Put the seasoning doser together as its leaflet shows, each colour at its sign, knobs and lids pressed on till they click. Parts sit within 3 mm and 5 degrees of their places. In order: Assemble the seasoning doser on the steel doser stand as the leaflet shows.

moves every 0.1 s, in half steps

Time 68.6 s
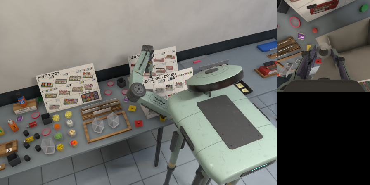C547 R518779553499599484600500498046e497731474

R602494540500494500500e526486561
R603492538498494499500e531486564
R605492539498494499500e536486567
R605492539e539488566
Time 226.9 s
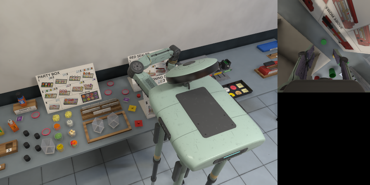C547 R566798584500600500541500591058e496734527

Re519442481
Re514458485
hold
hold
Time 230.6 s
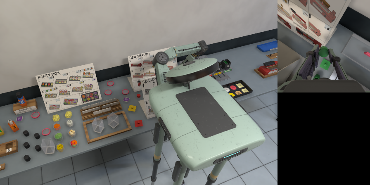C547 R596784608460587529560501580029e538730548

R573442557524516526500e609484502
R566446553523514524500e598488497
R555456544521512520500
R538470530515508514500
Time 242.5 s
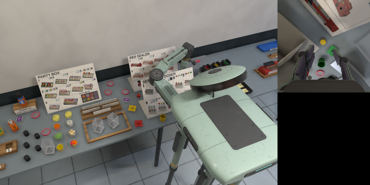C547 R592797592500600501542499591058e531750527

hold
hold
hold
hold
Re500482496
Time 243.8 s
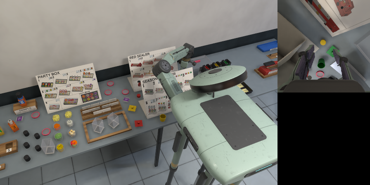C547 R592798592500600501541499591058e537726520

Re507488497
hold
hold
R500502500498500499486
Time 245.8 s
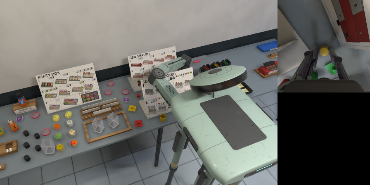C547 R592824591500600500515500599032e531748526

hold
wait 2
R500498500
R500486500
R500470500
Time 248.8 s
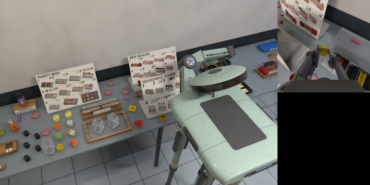C547 R631776594446575538558500581029e580725533

R566494492520522524500e564496495
R574502487520522524500e568500493
R578512480521522523500
R580522474521524520500
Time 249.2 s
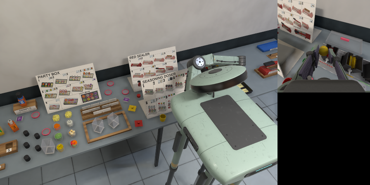C547 R647777591442558558571500571029e594725532

R576528472522524518500
R571530473524522517500
R562532475524522517500e558518489
R556534478524522517500e554518489
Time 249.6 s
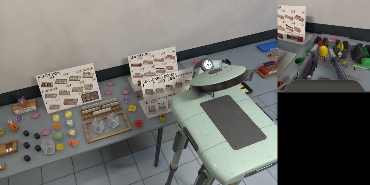C547 R661783586446539575581500558029e608730531

R550532479526522516500e551520489
R548532480528522515500
R544534482528520515500
R539532486527520514500
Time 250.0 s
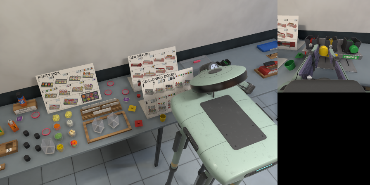C547 R671790582455516588589500545029e618735529

R533532492526518511500
R526526500523516509500
R515518509515512507500
R506510513508506503500e507504497
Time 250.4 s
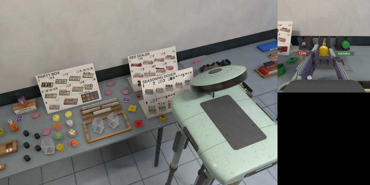C547 R676795583464501593593500536029e624741528

R501504510
R501500503500502500500
hold
hold
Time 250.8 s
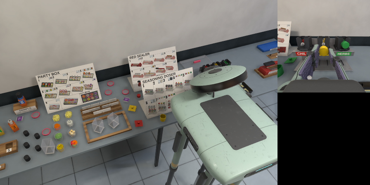C547 R676795584465501594594500535029e625741528

hold
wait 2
R494500513500500500490
R490500527502500501490
R485500535502500501490
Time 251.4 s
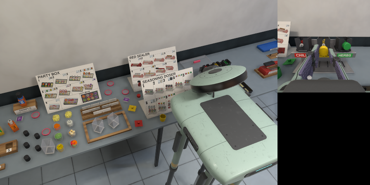C547 R674795587465500594594500535029e623741529

R487500537e477516519
R486498534
R488498530
R492498521
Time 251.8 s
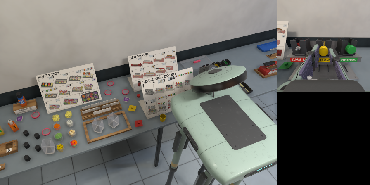C547 R671795594465500594594500535028e619743532

R495500516
R494500513
R495500511
R497500508
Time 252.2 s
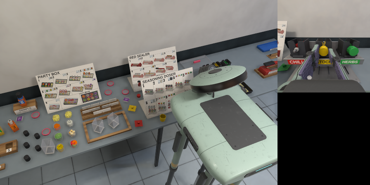C547 R671795596465500594594500535028e618744532

R499500506
R497500505
R496500507
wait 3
R495500511
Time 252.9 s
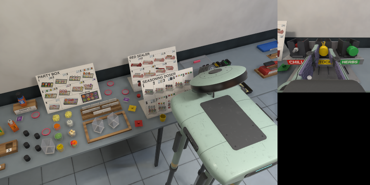C547 R671795596465500594594500535028e618744532

R492500516e490508508
R490500520e485514512
R489500521e486512510
R488500523e489506507
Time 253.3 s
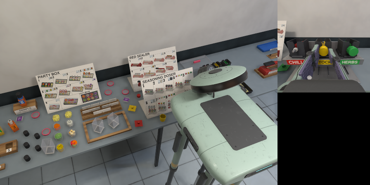C547 R671795597465500594594500535028e617746534

R489500521e491506506
R489500517e492502505
R491500511e496500502
R492500509e497498501
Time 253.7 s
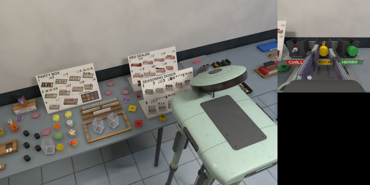C547 R671795597466500594594500534028e616746534

R493500507
hold
R493498507
hold
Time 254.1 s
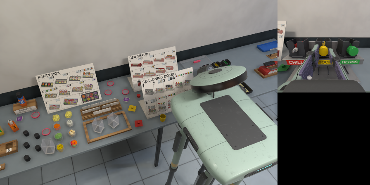C547 R671795597466500594594500534028e616746534

hold
R496500502
R498500499503496499514
R499500497
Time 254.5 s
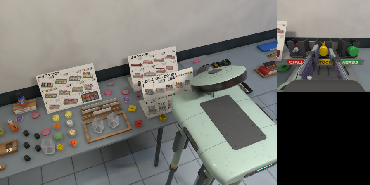C547 R670795597465499594594500535030e616746534

R499500497500498500500
hold
hold
hold
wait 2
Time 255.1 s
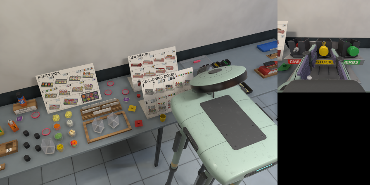C547 R670795596464500593593500536042e617746534

R505500484
R511498467500502500516
R508492460498502499500
R498482466494502499500e490472496
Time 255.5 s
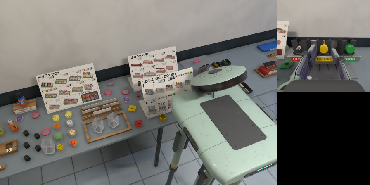C547 R672795591465500594594500535050e617746533

R470464469484506495500e452440501
R444448473476512492500e410418505
R426442475472514492500e374424509
R422442478469516493500e352454515
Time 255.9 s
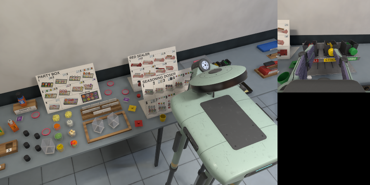C547 R662785584473516595596500527058e600731534

R423444480469516493500e340488516
R421442484468516494500e338504508
R420444486468514494500e347518497
R419442487468514494500e354512481
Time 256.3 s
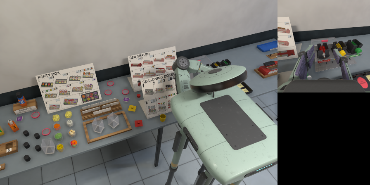C547 R646773580486539591599500515058e567731535

R419444487469516497500
R417444486468516499500
R419446487468516499500
R419446487468516499500e404512454
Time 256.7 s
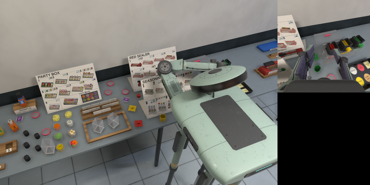C547 R629762576497559580600500503058e540733526

R425450489471514501500e423510457
R436458489476512501500e446510466
R453470492480508502500
R469480497487506502500
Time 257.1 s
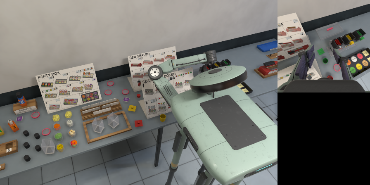C547 R616753573504573568600500494058e528735519

R486490500
R496496500
hold
R500500500
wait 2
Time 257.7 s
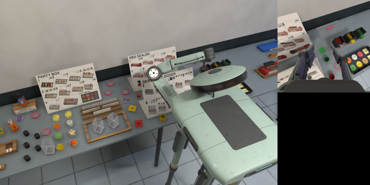C547 R614751573505574567600500493058e527735518

hold
R499500502
hold
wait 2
B501502500
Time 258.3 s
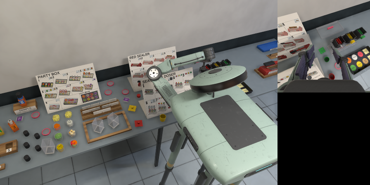C547 R614751573505574567600500493058e527735518

B503506500
R498500499498500499500 B505512500
B507519500
R497500501 B509525500
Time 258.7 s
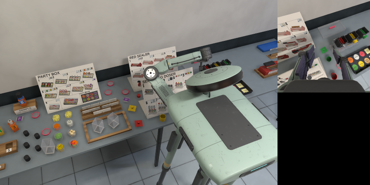C547 R607751573505575566600500493058e522735518

B511530500
B513534500
B514537499
B516541499
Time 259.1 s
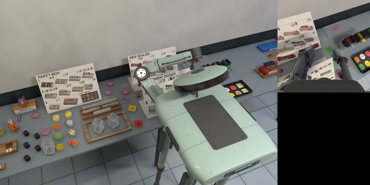C547 R592751574505575566600500493058e507736518

B516542500
B517543500
B516541500
B515540500
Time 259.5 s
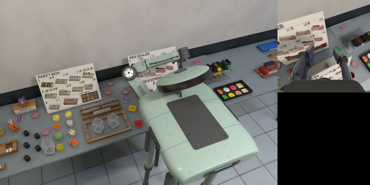C547 R572751574505575566600500493058e488736519

B514537500
B513534500
B511529499
B509524500
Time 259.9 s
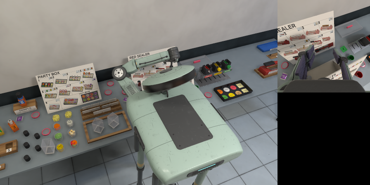C547 R558751574505575566600499493058e472736519

B507518500
B505512500
B502506500
hold
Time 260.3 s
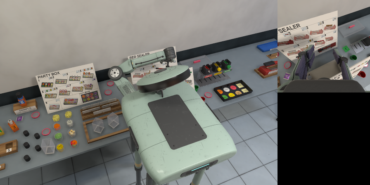C547 R553752574505575566600499493058e466736519

hold
hold
hold
hold
hold
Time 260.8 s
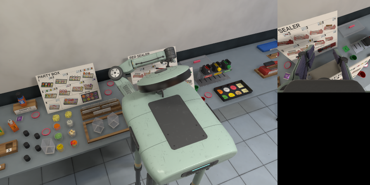C547 R553751574505575566600500493058e466736519

R483512497493502500500
R465524492486506501500
R442540488477510502500
R428552484471514505500
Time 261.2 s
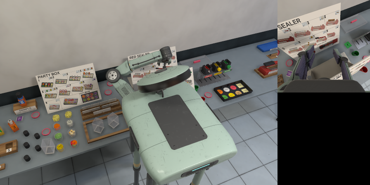C547 R546756572507581558599499489058e461741516

R418558480468516506500e447552468
R415558478468516506500e447530453
R416558476469516509500e449514445
R414560475468516511500e458514450
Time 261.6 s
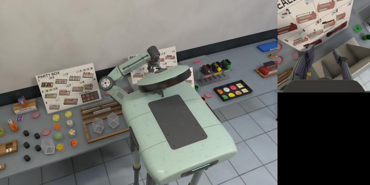C547 R528769567509592537597500477058e449749507

R417560475468516511500e465502450
R419560476468516511500e470496453
R421562475469516512500e478482456
R428566477471514513500e483488466
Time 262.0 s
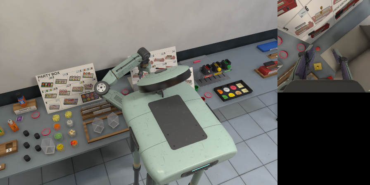C547 R512782562506599514594500465058e443749497

R439572481477512511500e489484472
R456568487483508508500e493492481
R475552491490504505500e495500490
R490534496496502502500
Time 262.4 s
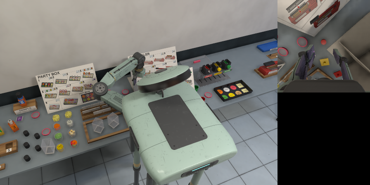C547 R502796558501600500591500459058e441748492

R498516499
hold
hold
hold
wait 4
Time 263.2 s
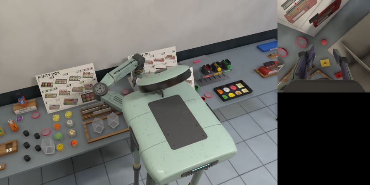C547 R501798558500600500591500459058e441749492

R502498501
hold
R500500500
hold
R500504500500500500486
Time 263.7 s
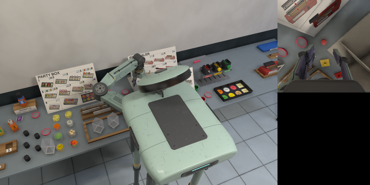C547 R501798558500600500591500459058e441749492

R501520498
R501540498
R500562500
R500574500e494532501
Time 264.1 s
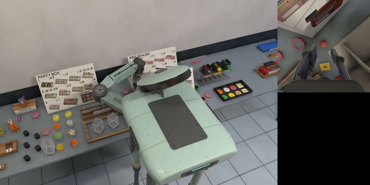C547 R502807558500600500591500459044e440753493

R500574500
R500566500
R500556500500500500500
R500546500
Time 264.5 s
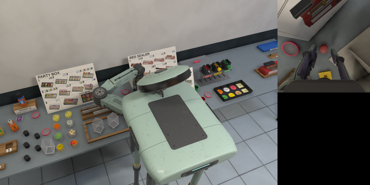C547 R501821558500600500591500459044e439760493

R500536500
R500528500
R501516498
Re502494501
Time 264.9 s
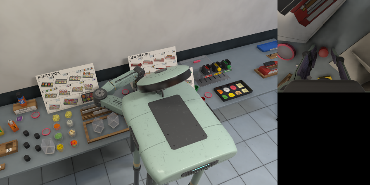C547 R502826558500600500591500459044e439763493

hold
R499498502500500500482
hold
hold
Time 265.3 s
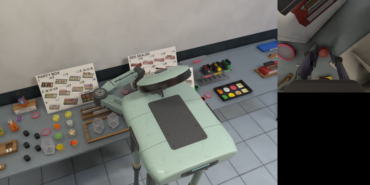C547 R502826558500600500591500459033e439762493

hold
hold
hold
R500498500
R500486500
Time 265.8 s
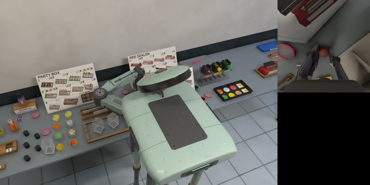C547 R502825558500600500591500459029e439762493

R500470500
R500458500
R500454500
R500462500
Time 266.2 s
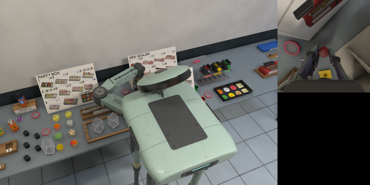C547 R502817558500600500591500459029e439759493

R500476500
R500490500
hold
hold
hold
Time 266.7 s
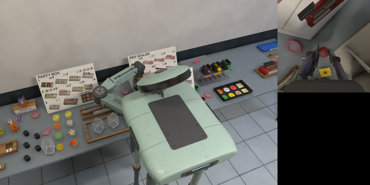C547 R502815558500600500591500459029e439757493

R500478500
R502452501e502470497
R505422503e507456500
R507402507e513450506
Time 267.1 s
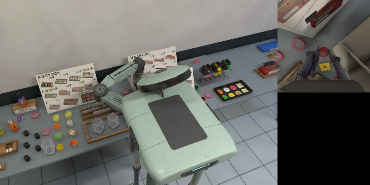C547 R502803559500600500591500459029e440752493

R514394511501500498500e519450512
R520392517503500499500e523450516
R525394520503498499500e530448521
R530398523504498498500e535448524
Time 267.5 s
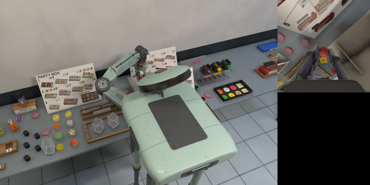C547 R506780562501600502592500460029e445741496

R538402526505498496500e538450526
R550406526507496497500e543450529
R566418519509492496500e544452527
R581428513515490495500e544454525
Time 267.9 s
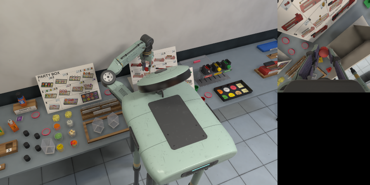C547 R518761567503600508593500463029e454730502

R592446503518488494500e539466521
R599458495519486493500e538486533
R605470490519486493500e540494539
R607478486521484492500e544500543
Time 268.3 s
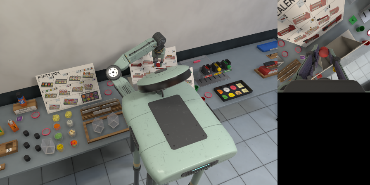C547 R540752567506597522596501473029e463726509

R608486482521484492500e548496541
R607490479520484494500e556498546
R610494478522484495500e569502552
R610500478524482496500e577500550
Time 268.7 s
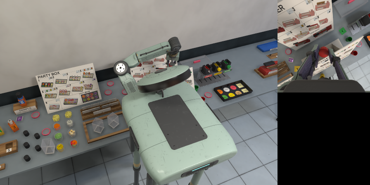C547 R563751563505592538599501485029e475725519

R609506483525482494500e585496545
R608510484526484495500e592492540
R608516489528484496500e601498539
R606522492530484497500e609500532
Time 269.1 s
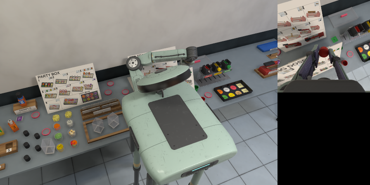C547 R586753560501583556600500498029e495724528

R604530496532484498500e615496524
R603534500533484499500e623508522
R599538503535484500500e625514514
R599546507536486503500e627514503
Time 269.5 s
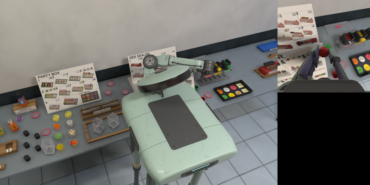C547 R607761561492567574599500510029e521725533

R591550512536486503500e620512492
R585554515536486503500e621520487
R581558517536488506500e618534484
R579562520536490506500e615540477
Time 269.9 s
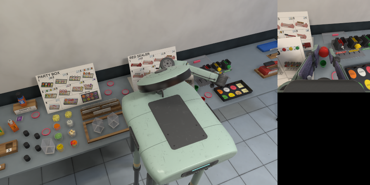C547 R626772564482545587598500520029e547729531

R578566522535490508500e616546468
R574564525535488508500e613556461
R576564526535488508500e612576456
R574566529534488509500e610590448
